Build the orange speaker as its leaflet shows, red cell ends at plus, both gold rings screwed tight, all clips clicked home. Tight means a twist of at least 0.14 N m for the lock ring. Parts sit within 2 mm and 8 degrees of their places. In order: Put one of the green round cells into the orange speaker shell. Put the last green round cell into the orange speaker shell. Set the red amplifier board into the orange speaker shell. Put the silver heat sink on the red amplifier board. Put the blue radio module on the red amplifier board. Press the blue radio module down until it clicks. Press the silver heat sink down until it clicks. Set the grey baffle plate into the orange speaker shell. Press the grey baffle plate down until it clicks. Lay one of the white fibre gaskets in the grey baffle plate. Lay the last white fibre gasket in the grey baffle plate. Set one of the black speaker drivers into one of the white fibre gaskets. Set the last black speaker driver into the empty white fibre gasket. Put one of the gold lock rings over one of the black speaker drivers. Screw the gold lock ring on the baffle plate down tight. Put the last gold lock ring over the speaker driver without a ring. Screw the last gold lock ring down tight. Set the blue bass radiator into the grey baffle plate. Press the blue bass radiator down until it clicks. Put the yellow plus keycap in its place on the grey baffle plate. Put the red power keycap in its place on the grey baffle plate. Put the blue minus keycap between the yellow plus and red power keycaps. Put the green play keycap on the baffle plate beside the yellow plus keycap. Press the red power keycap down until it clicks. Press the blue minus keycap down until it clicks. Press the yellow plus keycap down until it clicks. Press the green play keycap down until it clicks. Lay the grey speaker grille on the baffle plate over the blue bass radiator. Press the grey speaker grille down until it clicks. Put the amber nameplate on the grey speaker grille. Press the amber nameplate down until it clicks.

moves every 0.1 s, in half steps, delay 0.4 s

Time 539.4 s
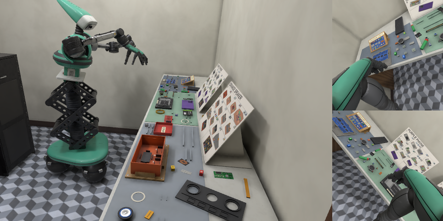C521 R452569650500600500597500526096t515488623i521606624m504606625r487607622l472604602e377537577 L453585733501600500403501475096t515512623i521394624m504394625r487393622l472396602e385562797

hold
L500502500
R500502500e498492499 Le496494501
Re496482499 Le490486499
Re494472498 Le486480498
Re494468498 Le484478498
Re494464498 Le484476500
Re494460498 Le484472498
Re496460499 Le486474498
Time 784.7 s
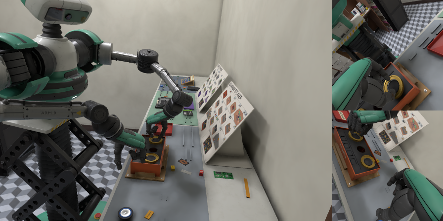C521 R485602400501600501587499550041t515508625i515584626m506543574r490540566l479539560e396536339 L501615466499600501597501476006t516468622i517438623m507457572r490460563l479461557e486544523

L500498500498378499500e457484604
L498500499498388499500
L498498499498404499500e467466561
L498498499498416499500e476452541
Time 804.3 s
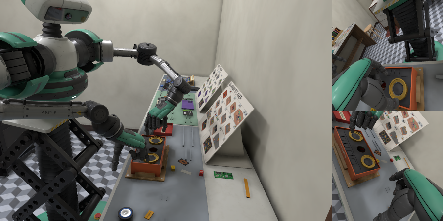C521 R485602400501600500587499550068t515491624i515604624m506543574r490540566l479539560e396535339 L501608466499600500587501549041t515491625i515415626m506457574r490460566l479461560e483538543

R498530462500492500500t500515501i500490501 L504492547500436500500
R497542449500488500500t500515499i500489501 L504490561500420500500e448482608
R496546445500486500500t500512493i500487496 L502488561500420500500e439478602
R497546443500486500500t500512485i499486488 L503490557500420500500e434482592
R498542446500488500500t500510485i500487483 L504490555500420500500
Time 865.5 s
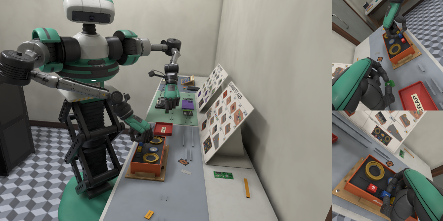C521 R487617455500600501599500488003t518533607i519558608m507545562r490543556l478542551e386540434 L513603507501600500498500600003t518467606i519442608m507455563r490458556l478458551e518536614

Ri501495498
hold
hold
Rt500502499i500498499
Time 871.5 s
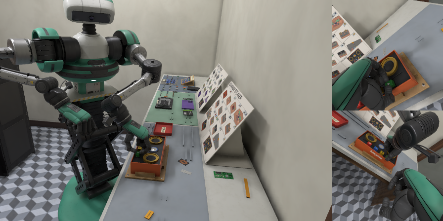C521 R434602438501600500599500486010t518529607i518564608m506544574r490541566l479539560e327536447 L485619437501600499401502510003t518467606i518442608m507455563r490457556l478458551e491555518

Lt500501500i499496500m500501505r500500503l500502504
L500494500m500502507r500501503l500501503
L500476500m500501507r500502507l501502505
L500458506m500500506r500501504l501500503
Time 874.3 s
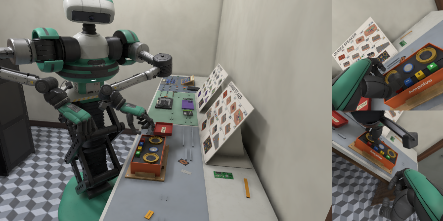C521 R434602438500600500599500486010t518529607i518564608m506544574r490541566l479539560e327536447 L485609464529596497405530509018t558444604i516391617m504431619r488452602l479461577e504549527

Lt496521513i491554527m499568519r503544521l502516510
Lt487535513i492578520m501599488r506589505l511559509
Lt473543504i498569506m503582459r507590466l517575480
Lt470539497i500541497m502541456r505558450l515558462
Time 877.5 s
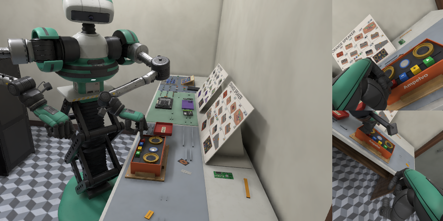C521 R418602430501600500599499486010t518529607i518564608m506544574r490541566l479539560e316538458 L484615464531595495406532508000t521456581i517451625m506457574r490460567l478461560e503553527

L495490464
L495498457i500501500
L496500462
L499508479i500500501
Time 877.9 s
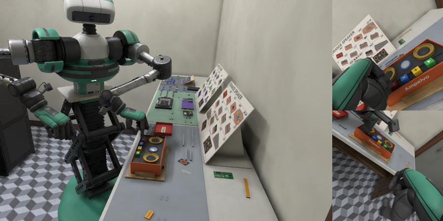C521 R418603429500600500599500486010t518529607i518564608m506544574r490541566l479539560e316539458 L485613464530595496405530509000t521456581i517453624m506457574r490460567l478461560e504551527

L500514494i500499500
L499522502
L500524500
L500526500e494506498
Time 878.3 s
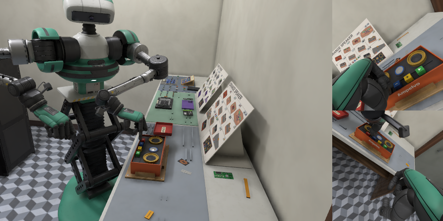C521 R418602429501600500599499486010t518529607i518564608m506544574r490541566l479539560e315539458 L484612457530595497405530509000t521456581i517453624m506457574r490460567l478461560e499551523

L500532500
L502532501
L504530501i500497501
L504516501
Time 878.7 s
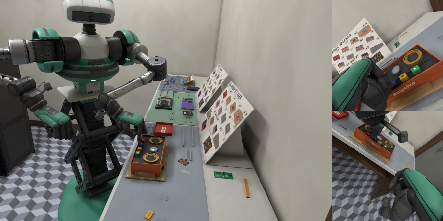C521 R418602430501600500599499486010t518529607i518564608m506544574r490541566l479539560e315539458 L484615455530595496405531509000t521456580i518455623m506457574r490460567l478461560e498552522

L504500501
L504486501i499497501
L501476496i499497501
L499480481i499498501
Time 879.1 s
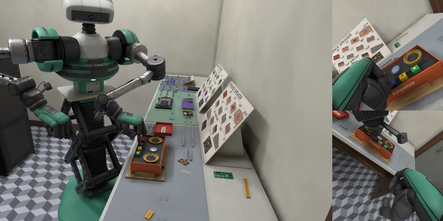C521 R418602430501600500599499486010t518529607i518564608m506544574r490541566l479539560e316538458 L484615455531595495406532508000t521456580i517454624m506457574r490460567l478461560e497552522

L495492464
L495498459
L497500464e476516487
L499508479e485524496
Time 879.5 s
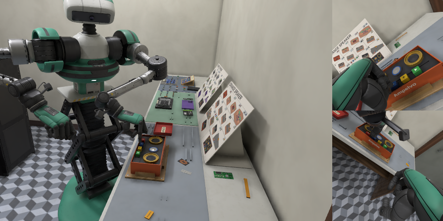C521 R418603429500600500599500486010t518529607i518564608m506544574r490541566l479539560e316539458 L484614455530595496405530509000t521456580i517453624m506457574r490460567l478461560e498551522

L502516494i500501500e493526502
L500520500e495522505
L499526502e495524505
L500526500e493524504
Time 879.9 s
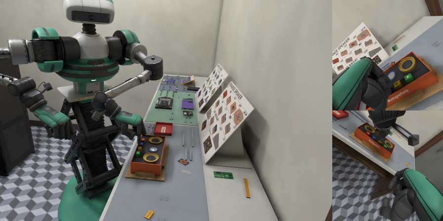C521 R418602429501600500599499486010t518529607i518564608m506544574r490541566l479539560e315539458 L483612448530595497405530509000t521456580i517452625m506457574r490460567l478461560e493552519

L499534502e493528504
L502534501i500499500
L502532501
L504516501i500501500e500516506
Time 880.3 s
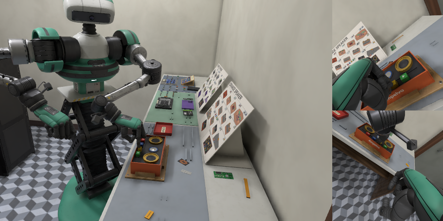C521 R418602430501600500599499486010t518529607i518564608m506544574r490541566l479539560e315539458 L483614446531595496405531509000t521456580i517452624m506457574r490460567l478461560e492556519

L504500501i500501500e504518509
L504488501e504516509
L501478498
L497480481
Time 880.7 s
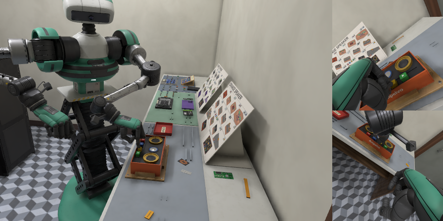C521 R417602430501600500599499486010t518529607i518564608m506544574r490541566l479539560e316539458 L483615446532595495406532508000t521456580i517451625m506457574r490460567l478461560e491559520

L495490464
L495498457
L498502462
L500508477
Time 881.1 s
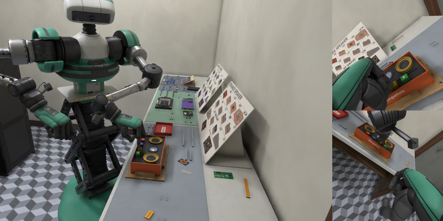C521 R418603429500600500599500486010t518529607i518564608m506544574r490541566l479539560e316539458 L483614446530595496405530509000t521456580i517452625m506457574r490460567l478461560e492561521

L500514494
L499522502
L499526502
L500528500
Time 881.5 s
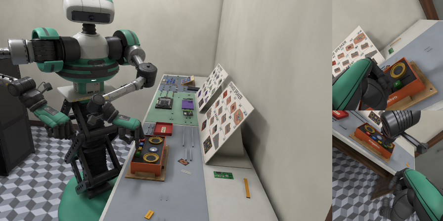C521 R418602429501600500599499486010t518529607i518564608m506544574r490541566l479539560e315539458 L482612439530595497405530509000t521456580i517452625m506457574r490460567l478461560e485560517

L502536501
hold
L504532499
L504518499
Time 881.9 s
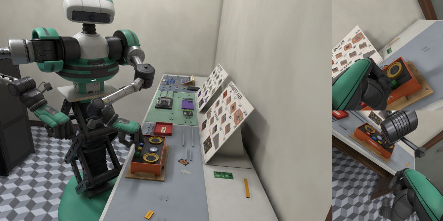C521 R418602430501600500599499486010t518529607i518564608m506544574r490541566l479539560e316539458 L482614437530595496405531509000t521456580i517452625m506457574r490460567l478461560e483561516

L504504499
L506502500i500503499
L504502501
hold
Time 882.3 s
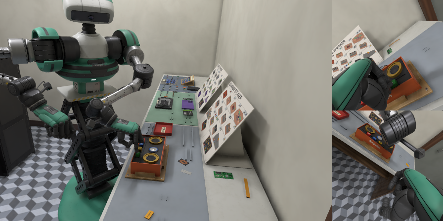C521 R417602430501600500599499486010t518529607i518564608m506544574r490541566l479539560e316538458 L482615437532595495406532508000t521456580i517451625m506457574r490460567l478461560e482561516

hold
L500490500
L500478506
L504476538i500499500e543490518
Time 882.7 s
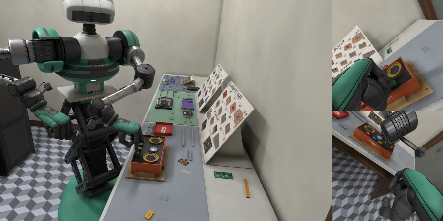C521 R418602429501600500599500486010t518529607i518564608m506544574r490541566l479539560e316539458 L483614437531595496405531509000t521456580i517453624m506457574r490460567l478461560e483561516

L507484574
L509488596e577484544
L507488597i500501500e571450536
L508488585i500500501e556436524
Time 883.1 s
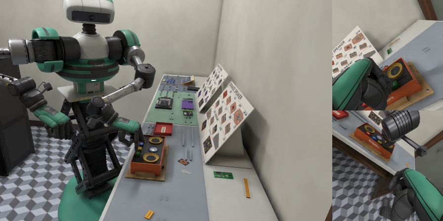C521 R418602429501600500599499486010t518529607i518564608m506544574r490541566l479539560e315539458 L482612438530595496405530509000t521456580i517453624m506457574r490460567l478461560e484560517

L506492568i500501500e540446519
L504498540i500499500e520470510
L500498515504500501500i500499500
hold
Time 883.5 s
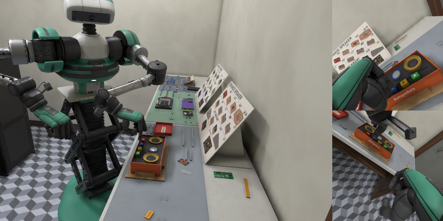C521 R418602429501600500599499486010t518529607i518564608m506544574r490541566l479539560e315539458 L484610455530595495405530509000t521456580i517452624m506457574r490460567l478461560e499556524

L500500500
hold
Lt500499507i499489503m500500504
Lt498507528i499475505m499496522
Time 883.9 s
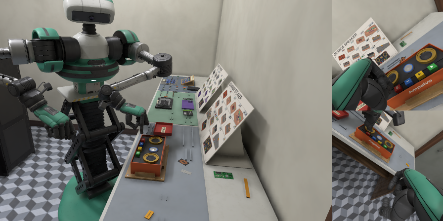C521 R418602429501600500599499486010t518529607i518564608m506544574r490541566l479539560e315539458 L485609464530595496405530510000t521456580i518454624m506457574r490460567l478461560e504548527

Lt496530542i502456504m499473543
Lt495553534i504450499m500448545l501500500
Lt497545517i506462496m501447528
Lt498529502i504479495m501461509
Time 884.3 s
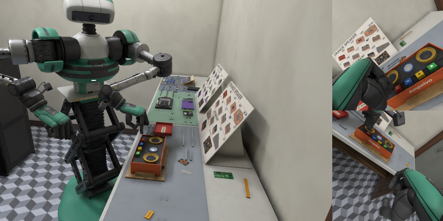C521 R418602429501600500599499486010t518529607i518564608m506544574r490541566l479539560e315539458 L485609464530595497405530510000t521456584i517451625m506457576r490460567l478461560e504548527

Lt499512498i503490497m501481500
hold
hold
hold
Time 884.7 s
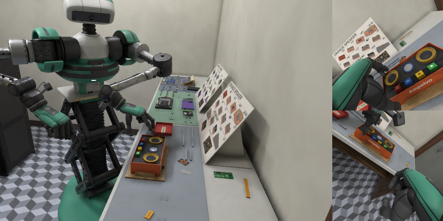C521 R418602429501600500599499486010t518529607i518564608m506544574r490541566l479539560e315539458 L485609464530595497405530510085t516504624i522402627m506406626r490460567l478461560e504548527

R536498518 L522498535499524504500t500493501i500504500m500505500e544472543
R571498538 L542498574500550508500e586448596
R583498545 L558496601503566511500t500494501i500503500m500506500e603438646
R569500537 L560498608507570512500t500498501i501499499m500505500e590444680
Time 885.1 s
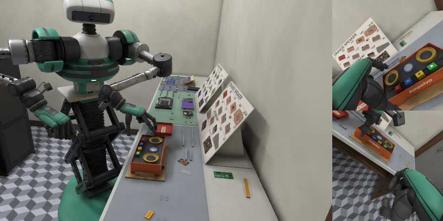C521 R418602429501600500599499486010t518529607i518564608m506544574r490541566l479539560e315539458 L485609464530595497405530510096t515512623i523396625m506394625r490460567l478461560e504548527

R540498521 L556494605508570510500i501497498e564450706
L549494601508568510500i501495498e530464724
R498498501 L546496596508566508500t500494501i500493498m500502500r500500499e495482731
L545498593508562508500t500499500i500492498m500500501e460506723
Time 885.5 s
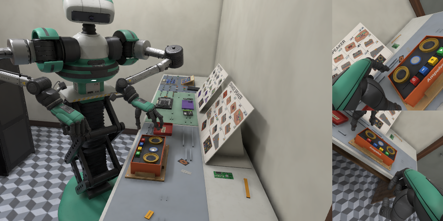C521 R431602436500600501599500486010t518529607i518564608m506544574r490541566l479539560e323537450 L494609479522597489413524544088t515505624i523404627m506399625r490460567l478461560e519540544

L543498584508558508500i500497498m500499500e434530698
L540498573507552506500m500499500e424544656
L538498564505548504500i500502500e426540612
L535496561506546502500t500501500i500501500e439526581
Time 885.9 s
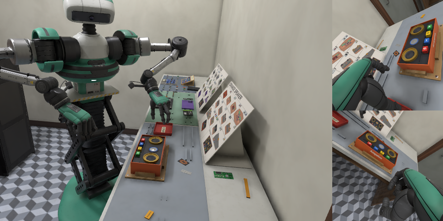C521 R434602438500600501599500486010t518529607i518564608m506544574r490541566l479539560e327536447 L504608500510599488444515581085t515502625i523403627m506403625r490460566l478461560e527532589

L536496564506546500500e449510559
L537500568508546500500
L538498566508548500500
L546496573510554501500
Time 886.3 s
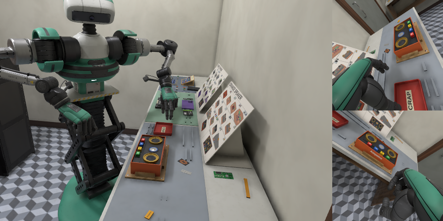C521 R434602438501600500599500486010t518529607i518564608m506544574r490541566l479539560e327536447 L512608515502600491476509597087t515504625i523401626m506402625r490460566l478461560e512539623

L559498578511560499500
L575496560506550500500
L588498534504532499500
L586500511
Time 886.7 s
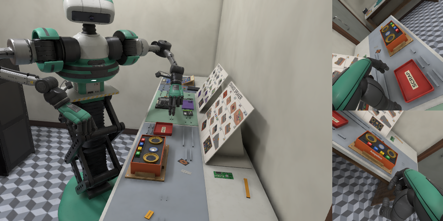C521 R434602438501600500599500486010t518529607i518564608m506544574r490541566l479539560e327537447 L520607529501600496509504600087t515504625i523402626m506402625r490460566l478461560e503541633

L573500499
L542498497
L515498498
L502500501
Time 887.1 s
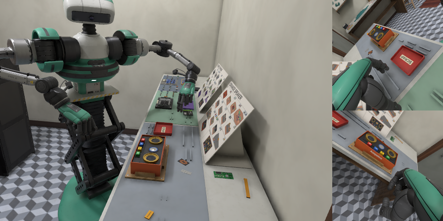C521 R434602438501600500599500486010t518529607i518564608m506544574r490541566l479539560e327537447 L537607540501600500538500593087t515504625i523402626m506402625r490460566l478461560e505540632

L500500500500502500500
hold
L500500500500500500500
hold
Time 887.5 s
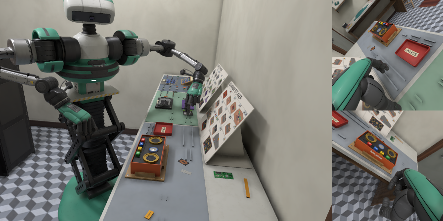C521 R434602438500600500599500486010t518529607i518564608m506544574r490541566l479539560e327537447 L545607540501600501538499592087t515504625i523402626m506402625r490460566l478461560e510539627

B499502501
B497505502
L499500502 B494510503
B490515505
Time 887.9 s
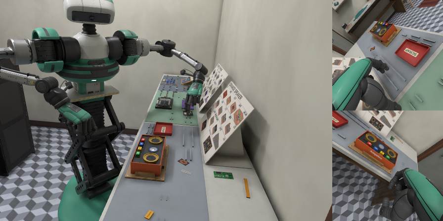C521 R434602438500600500599500486010t518529607i518564608m506544574r490541566l479539560e327537447 L545607540501600501539499592087t515504625i523402626m506402625r490460566l478461560e510539626

B487519507
B485523509
B483526510
B481530511
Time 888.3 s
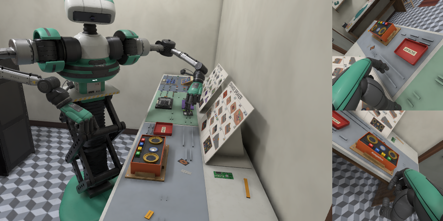C521 R436603441501600501599500487010t518529607i518564608m506544574r490541566l479539560e328537449 L546607543501600501538499592087t515504625i523402626m506402625r490460566l478461560e510539629

B479533512
B477536513
B474538514
B473541515
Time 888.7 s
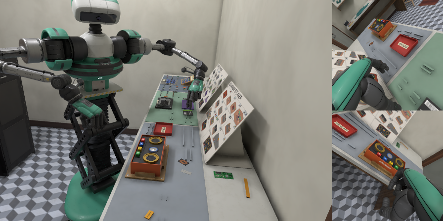C521 R442602453500600501599500489010t518529607i518564608m506544574r490541566l479539560e334537458 L549607559501600501535499593087t515504625i523402626m506402625r490460566l478461560e511539643

B472542516
B472543516
B471544516
B471545516
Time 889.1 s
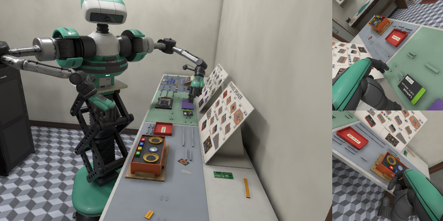C521 R450602473500600501600500493010t518529607i518564608m506544574r490541566l479539560e342537472 L553607582501600501532499595087t515504625i523402626m506402625r490460566l478461560e512539664

B471544516
B471543516
B472542516
B473541515
